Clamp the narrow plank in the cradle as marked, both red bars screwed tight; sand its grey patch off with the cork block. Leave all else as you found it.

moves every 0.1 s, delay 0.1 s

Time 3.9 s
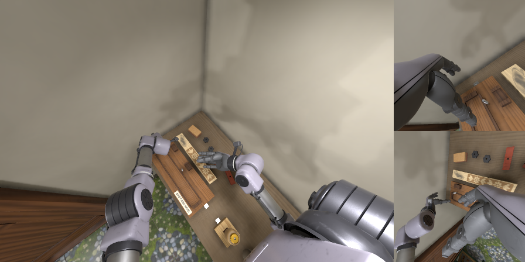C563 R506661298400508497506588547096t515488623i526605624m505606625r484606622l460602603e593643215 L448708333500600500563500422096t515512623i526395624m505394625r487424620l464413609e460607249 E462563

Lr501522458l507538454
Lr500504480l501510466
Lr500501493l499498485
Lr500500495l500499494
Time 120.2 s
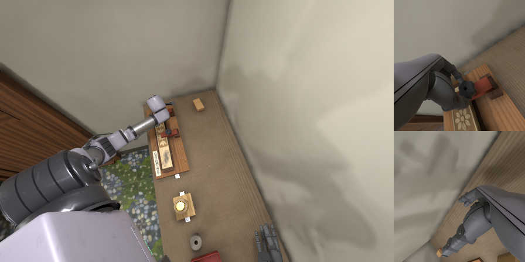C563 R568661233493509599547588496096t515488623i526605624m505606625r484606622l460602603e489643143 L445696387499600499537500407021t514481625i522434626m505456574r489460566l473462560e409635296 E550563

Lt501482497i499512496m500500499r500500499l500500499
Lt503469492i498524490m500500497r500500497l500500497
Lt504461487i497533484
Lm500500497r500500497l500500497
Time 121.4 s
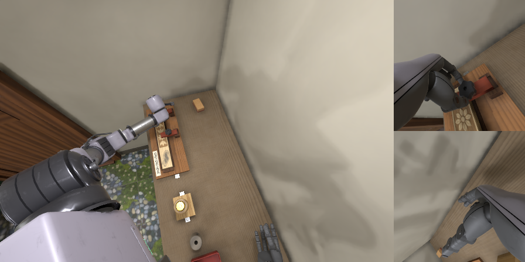C563 R568661233493509599547588496096t515488623i526605624m505606625r484606622l460602603e489643143 L445696387499600499531500405018t514479624i522436625m505456565r488459557l473461553e409634296 E550563

L500499503500517500500
L501500503500518500500m500499498r500499499l500499499
L502500504501518500500
L502500504501519499500t497462486m500499499r500499499l500499499
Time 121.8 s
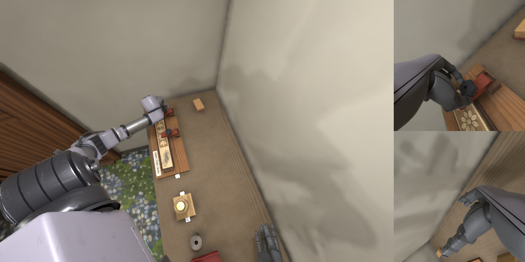C563 R568661233493509599547588496096t515488623i526605624m505606625r484606622l460602603e489643143 L445696388498600499508499400019t521480625i522436625m505455563r488458556l472461551e403631296 E550563

L503499504501518499500
L503499503501515499500t492461486i497530485r500499500
L505499502501511499500
L507499500500508499500t505476491i498526487
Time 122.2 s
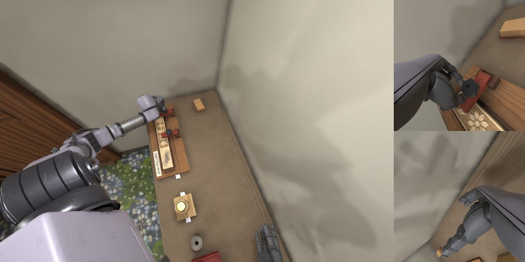C563 R568661233493508599547588496096t515488623i526605624m505606625r484606622l460602603e489643143 L444696389498600500488500401005t509468622i522440624m505455562r488457556l472460551e399627297 E550563

L507499499500507499500t507491497i498522489
L506499496500507499500t504504503i499518491
L506499495500507499500t504505505i499516494
L506500495499511498500t503509506i499512496
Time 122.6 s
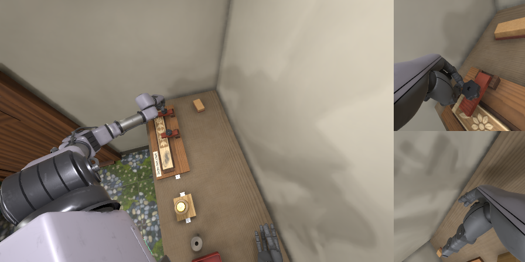C563 R568661233493508599547588496096t515488623i526605624m505606625r484606622l460602603e489643143 L444696390497600501480500402000t513448615i521445623m505455562r488457556l472460551e398626298 E550563

L506501495499515498500t503513506i500508497
L507502495499517499500t503515506i500505498
L507502495499517499500t503516506i500503499m500500501
L507502494499517499500t503517506i500501500m500501502r500501501l500500501
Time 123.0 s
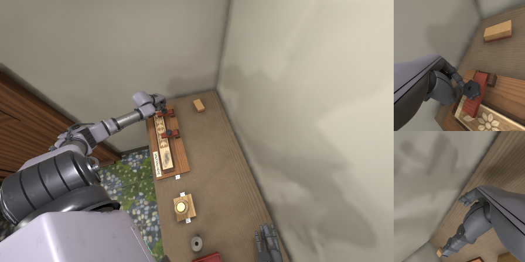C563 R568661233493508599547588496096t515488623i526605624m505606625r484606622l460602603e489643143 L445695391498600501459500409000t512451618i521445624m505455562r488457556l472460551e396623300 E550563

L506504494499517499500t503516506i500499500m500501503r500501503l500501502
L505504493499518499500t503516505m500501504r500502504l500501503
L505505493499517499500i500499500m500500504r500501504l500501504
L504506493498517499500m500500504r500501503l500501503
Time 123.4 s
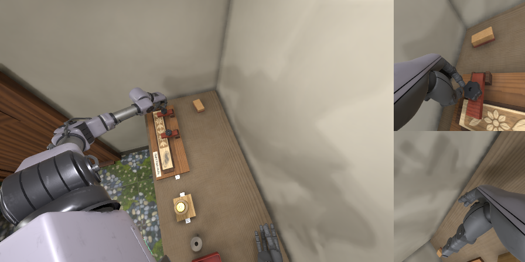C563 R568661233493508599547588496096t515488623i526605624m505606625r484606622l460602603e489643142 L446694391498600502438500422000t511457620i521443625m505456566r488459559l473461553e395619303 E550563

L504506492498517499500t504513504i500499500m500500503r500501503l500501503
L503506492498517499500i500499501m500500503
L503507492498517500500i500496501r500500502l500500502
L504507491498517500500m500500502
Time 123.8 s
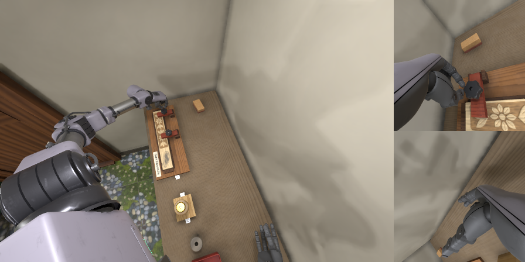C563 R568661233493508599547588496096t515488623i526605624m505606625r484606622l460602603e489643142 L447694392499600502421500439000t512460621i521443625m505456570r489460563l473462557e396616307 E550563

L504507491499517499500t502509503r500500501l500500501
L504507490498517499500r500500501
L503507491498517500500t503506503i500503500
L502507492499517500500t504504502i499507499m500500499r500500499l500500499
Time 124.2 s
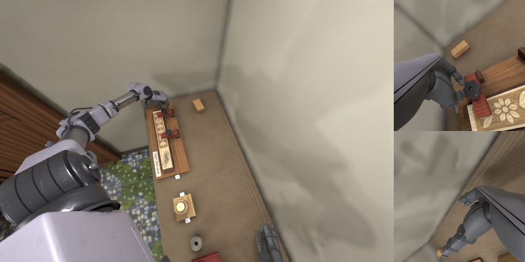C563 R568661233493508599547588496096t515488623i526605624m505606625r484606622l460602603e489643143 L448694391499600502409500459000t511463622i522439626m505456572r489459564l473462558e399615311 E550563

L502507493499517500500m500500498r500500498
L502508493498517500500i500504499l500500498
L501508492498517500500t503503501l500500499
L501507492498518499500i500503499
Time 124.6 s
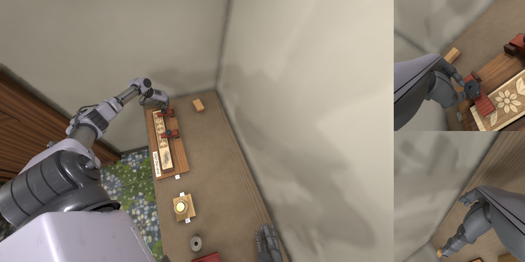C563 R568661233493508599547588496096t515488623i526605624m505606625r484606622l460602603e489643143 L449694391499600502402500482002t513466623i521442626m505456570r489459562l473462556e406617315 E550563

L501507491499518500500t502502501i500502499m500500501r500500501l500500501
L501507491499518500500t501502501
L501507490498517500500i500501500m500500502
L500506490498511500500t501501500r500500501l500500501
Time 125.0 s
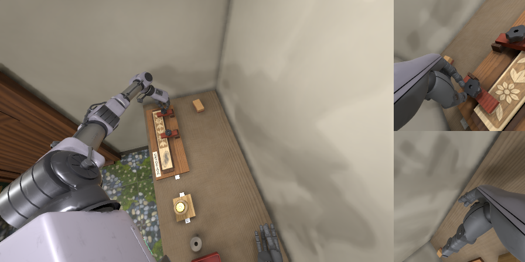C563 R568661233493508599547588496096t515488623i526605624m505606625r484606622l460602603e489643143 L449694391500600503400500504004t514469624i521442625m505456571r489459563l473462557e415617319 E550563

hold
Lr500500501
Lm500500501
L499502496500500500500l500500501
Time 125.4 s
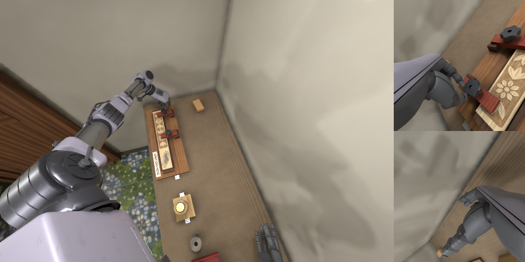C563 R568661234493508599547588496096t515488623i526605624m505606625r484606622l460602603e489643142 L450694391501600503401500513005t514470624i521444625m505456572r489459564l473462558e419617321 E550563

hold
Lr500500501
hold
hold
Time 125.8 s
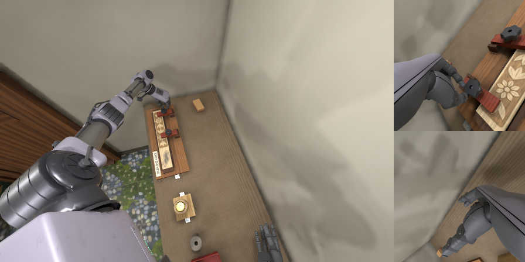C563 R568661233493508599547588496096t515488623i526605624m505606625r484606622l460602603e489643143 L450694392501600504401501513005t515470624i521444625m505456573r489459565l473462559e419617321 E550563

L500501498500500500500
hold
hold
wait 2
L500500499
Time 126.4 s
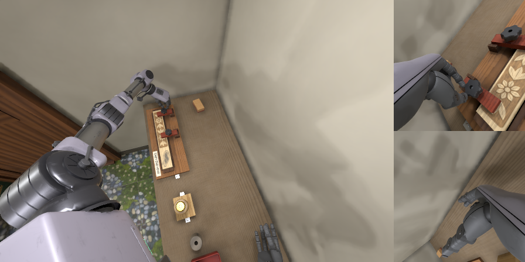C563 R568661233493508599547588496096t515488623i526605624m505606625r484606622l460602603e489643143 L450694392501600504401501513005t515470624i521443625m505456573r489459565l473462559e419617321 E550563

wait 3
Lt500501500i500499500
Lt500505501i501493501
Lt500511501i501484501m500500501r500501501l500501501
Lt500514500i502481500
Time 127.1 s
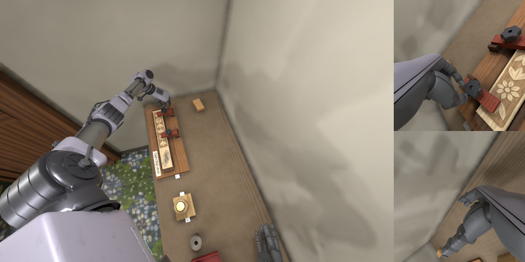C563 R568661233493508599547588496096t515488623i526605624m505606625r484606622l460602603e489643143 L450694392501600504401501513010t515473624i522439626m505456573r489459565l473462559e419617321 E550563

Lt500511500m500500501
hold
hold
Li500499500
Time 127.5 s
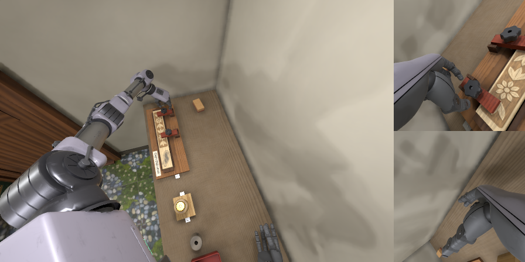C563 R568661233493508599547588496096t515488623i526605624m505606625r484606622l460602603e489643143 L450694391501600504401501513031t515485625i523423626m505456574r489460566l473463560e419617321 E550563

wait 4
L498504496499497500500
L496507492497494501500
L496506492497489501500
L498503496499484500500
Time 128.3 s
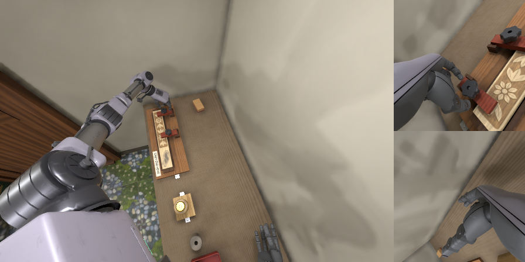C563 R568661233493508599547588496096t515488623i526605624m505606625r484606622l460602603e489643143 L449695390500600502400500509031t515486625i523422626m505456574r489460566l473463560e417617320 E550563

L499501498500481500500
L499501498500481499500
L499501498500481499500
L499500499500481499500
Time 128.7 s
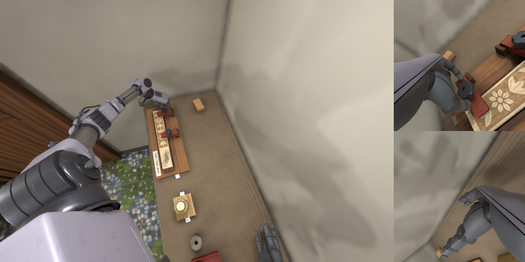C563 R568661233493509599547588496096t515488623i526605624m505606625r484606622l460602603e489643143 L449696389500600501401500484031t515486625i523422626m505456574r489460566l473463560e406617315 E550563

L499500498500481500500
L499501498500481500500
L499501498500481499500
L499501498500481499500
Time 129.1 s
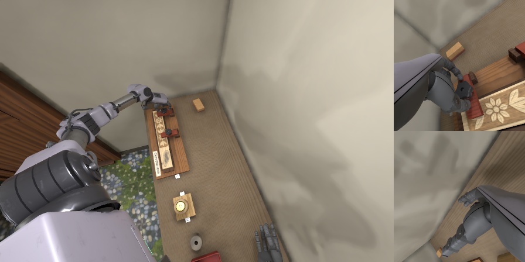C563 R568661233493509599547588496096t515488623i526605624m505606625r484606622l460602603e489643143 L448696388500600500410500457031t515486625i523422626m505456574r489460566l473463560e399616310 E550563

L499501498500481500500
L500501498500481500500
L500500498500481499500
L499501499500481499500
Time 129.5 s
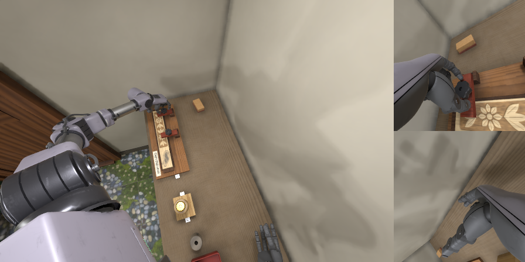C563 R568661233493508599547588496096t515488623i526605624m505606625r484606622l460602603e489643143 L448696387500600500422500437031t515486625i523422626m505456574r489460566l473463560e394617305 E550563

L499501498500480500500
L499501498500481500500
L499501499500481499500
L499500499500481499500
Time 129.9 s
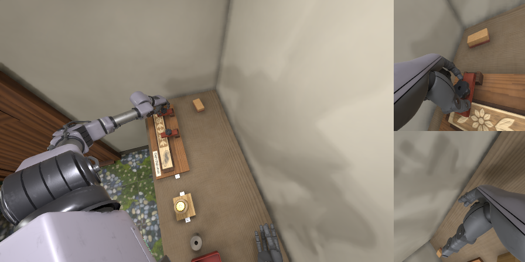C563 R568661233493509599547588496096t515488623i526605624m505606625r484606622l460602603e489643143 L448697386501600500445500416031t515486625i523422626m505456574r489460566l473463560e394620301 E550563

L499500498500481500500
L499501498500480500500
L499501499500480500500
L500501499500481500500
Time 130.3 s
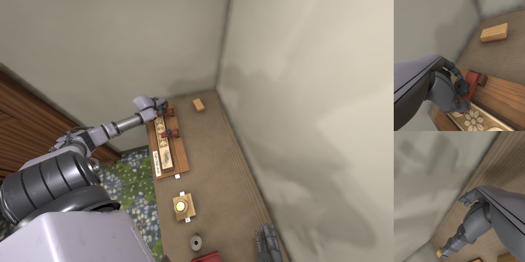C563 R568661233493508599547588496096t515488623i526605624m505606625r484606622l460602603e489643143 L447697386501600500470501404031t515486625i523422626m505456574r489460566l473463560e395625297 E550563

L500500499500481500500
L499501498499481500500
L499501498499481500500
L498501498500481500500
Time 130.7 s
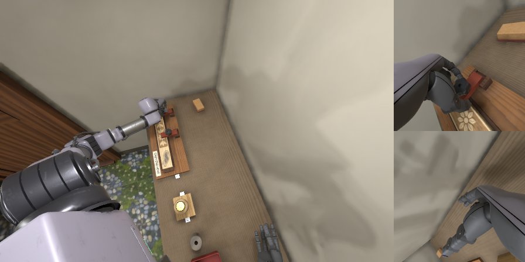C563 R568661233493509599547588496096t515488623i526605624m505606625r484606622l460602603e489643143 L447697385502600500498500400032t515486625i523421626m505456574r489460566l473463560e400630295 E550563

L499501498500482500500
L499501498500483500500t500498500i500502500
L500501499500486500500t500494500i500501500
L499500499500490500500t500491500
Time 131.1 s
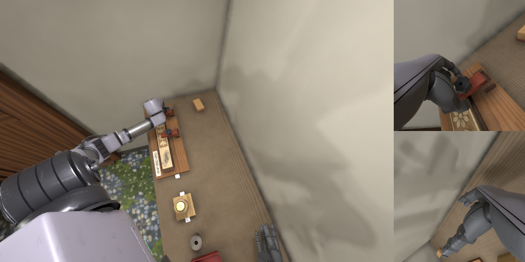C563 R568661233493508599547588496096t515488623i526605624m505606625r484606622l460602603e489643143 L447697384502600500524500403031t515485625i523422626m505456574r489460566l473463560e405634293 E550563

L499500499499495500500t500489500
Lt500489500
Lt501498499i500505499
Lt501491497i499516498m500500498r500499498l500499498
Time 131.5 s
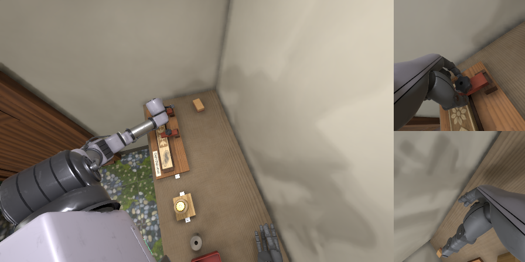C563 R568661233493508599547588496096t515488623i526605624m505606625r484606622l460602603e489643143 L446697384502600500533499406020t515474625i523421626m505456574r489460566l473463560e407635293 E550563

Lt502480492i498527493m500500497r500500497l500500497
Lt503473489i497534489m500500497r500500497
Lm500500497r500500497l500500498
L500501498500500500500t504473489i497535487m500500497r500500497l500500498
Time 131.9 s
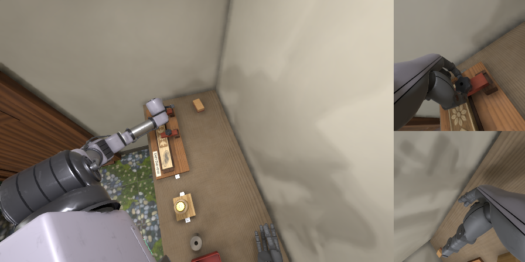C563 R568661233493508599547588496096t515488623i526605624m505606625r484606622l460602603e489643143 L446697384502600500533499406013t515469623i523425625m505456571r489460563l473463557e407635293 E550563

Lm500500497r500500497l500500498
Lm500500497r500500497l500500498
Lm500500497r500499497l500499498
hold
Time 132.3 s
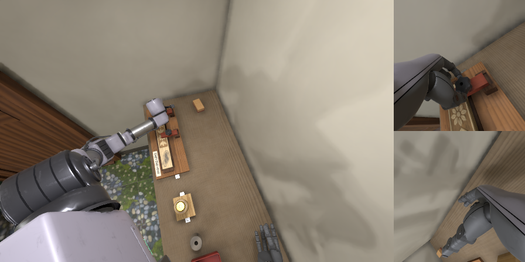C563 R568661233493508599547588496096t515488623i526605624m505606625r484606622l460602603e489643143 L446697384502600500533500406013t515468623i523425625m505456568r489460560l473463555e408635293 E550563

L500501499500501500500m500500497r500499498l500499498
L499501499500507500500
L499501499500513500500
L499501499500517500500i497535487m500499498r500499499l500499499
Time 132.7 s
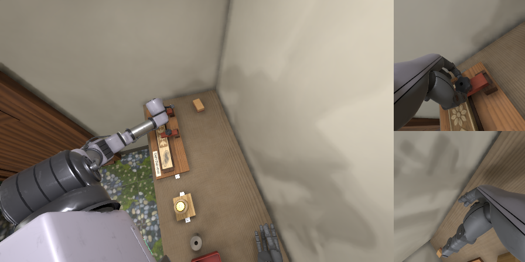C563 R568661233493508599547588496096t515488623i526605624m505606625r484606622l460602603e489643143 L446697385502600501533500405013t515469623i523426625m505456565r488459557l473461553e407635293 E550563

L499501500500518500500
L500501500500518500500
L501501500500517500500t498472488r500499500l500499499
L501501500500514499500
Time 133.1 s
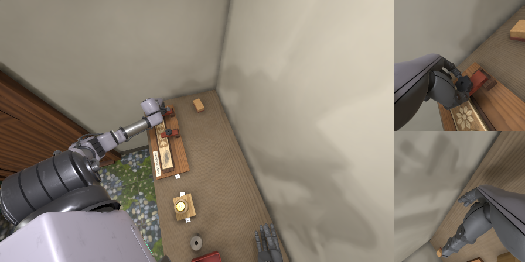C563 R568661233493508599547588496096t515488623i526605624m505606625r484606622l460602603e489643143 L446697385502600500511500401014t520470623i523426625m505455562r488458556l472460551e401631294 E550563

L502501500500511499500
L502500499500496500500t493471488
hold
hold
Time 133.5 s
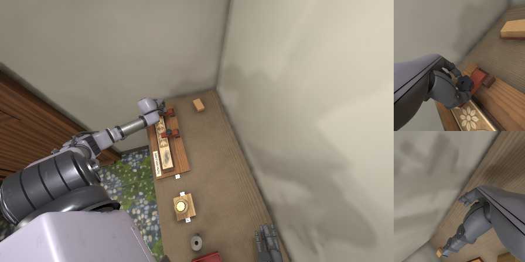C563 R568661233493508599547588496096t515488623i526605624m505606625r484606622l460602603e489643143 L445697385501600500500500400015t523470623i523426625m505455562r488457556l472460551e399629295 E550563

hold
hold
Lt497485495i499518496
Lt501500500i500501500
Lt500501500i500499500
